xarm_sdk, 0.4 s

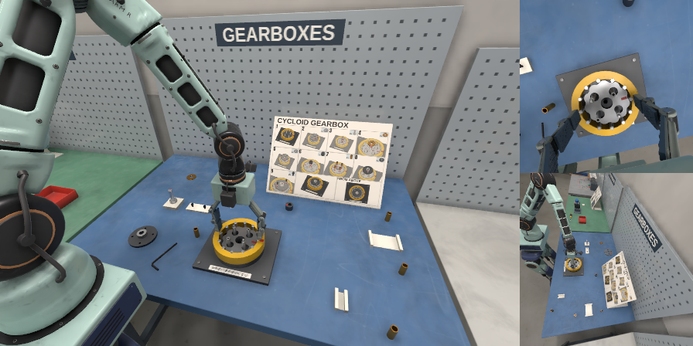R 358 -190 83, 0 0 -100, 3 -100 0, 113. Base. Camera -81 -398 584, 80 25 -54, 28 -96 -3
arm.set_servo_cartesian([357.9, -189.9, 82.7, 179.8, -0.2, 1.4])
arm.set_gripper_position(694)
base.move(0.0, 0.0, 0.0)

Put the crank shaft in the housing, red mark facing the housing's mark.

arm.set_servo_cartesian([367.0, -164.9, 120.8, 179.7, -0.1, 6.9])
arm.set_gripper_position(447)
base.move(-0.1, -0.1, 0.0)
